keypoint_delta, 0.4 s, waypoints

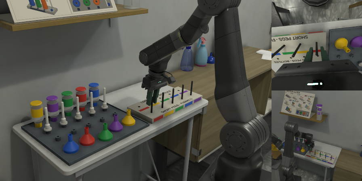R 82 561 1209, -10 99 10, -72 0 -70, 26. Base. Camera 641, 1 39 92, 100 -2 0

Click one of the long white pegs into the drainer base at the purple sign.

R481432497484495517484496517 B500500500
